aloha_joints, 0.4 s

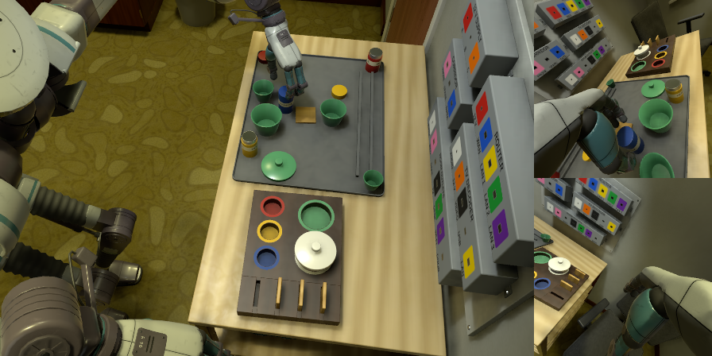R joints 44 104 18 127 -87 74 -138, 576 -395 321, 0 0 -100, 100 0 0, 119, tips 21 -14 152, 30 130 154, 6 130 155. L joints 113 84 -74 113 102 -58 -20, 654 408 105, 0 -1 -100, -70 71 0, 64, tips 21 -16 153, 34 -100 155, 9 -100 155. Torso joints 283. Base. Camera 727 -524 1060, -7 54 -84, 99 12 -1
[1.975, 1.467, -1.292, 1.964, 1.785, -1.013, -0.353, 0.54, 0.021, -0.016, 0.153, 0.034, -0.100, 0.155, 0.009, -0.100, 0.155, 0.763, 1.807, 0.323, 2.215, -1.523, 1.288, -2.408, 1.00, 0.021, -0.014, 0.152, 0.030, 0.130, 0.154, 0.006, 0.130, 0.155, 0.283, 0.000, 0.000, 0.000]

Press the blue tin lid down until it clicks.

[1.952, 1.520, -1.291, 1.975, 1.819, -1.005, -0.402, 0.54, 0.021, -0.016, 0.153, 0.034, -0.100, 0.155, 0.009, -0.100, 0.155, 0.761, 1.808, 0.323, 2.214, -1.523, 1.286, -2.408, 1.00, 0.021, -0.014, 0.152, 0.030, 0.130, 0.154, 0.006, 0.130, 0.155, 0.282, 0.000, 0.000, 0.000]
